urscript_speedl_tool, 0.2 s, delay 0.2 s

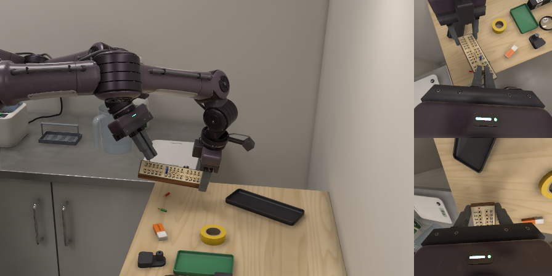R 14 676 1300, -17 95 24, -3 24 -97, 56. L -125 610 1301, 54 82 -21, -52 13 -85, 5. Camera 1638, 1 40 92, 100 -3 0

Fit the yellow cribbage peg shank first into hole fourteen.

speedl(in_tool([0.000, 0.000, 0.000, 0.00, 0.00, 0.00]), a=5) # right
rq_move(163) # right
speedl(in_tool([-0.002, 0.003, 0.007, 0.00, 0.00, 0.00]), a=5) # left
rq_move(255) # left
